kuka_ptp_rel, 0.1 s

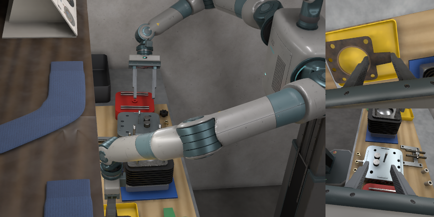R joints 54 73 -76 101 -57 53 -79, 514 -333 162, 7 71 -70, 100 -10 0, 62. L joints 90 24 -126 75 -80 55 46, 687 200 72, 0 0 -100, -5 -100 0, 63. Torso joints 888. Base. Camera 796 1455 1394, -16 -80 -58, -99 15 6

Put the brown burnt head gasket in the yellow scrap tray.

L: PTP_REL {A1 -0.84, A2 -0.32, A3 -0.04, A4 -0.75, A5 -0.23, A6 -0.46, A7 -0.13}
L: GRIP(58.6)
